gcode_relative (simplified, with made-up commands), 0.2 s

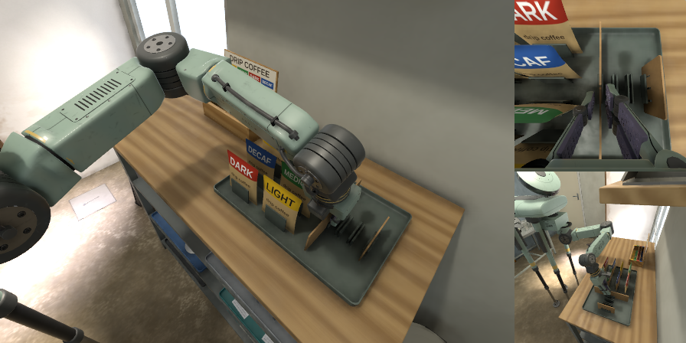R 629 -374 63, 43 -7 -90, -17 -99 0, 18. Base. Camera 268 -412 502, 59 39 -71, 56 -83 2

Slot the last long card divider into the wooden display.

G91 G1 X0.3 Y0.0 Z-0.4 A-0.2 B0.1 C0.0 S0.0
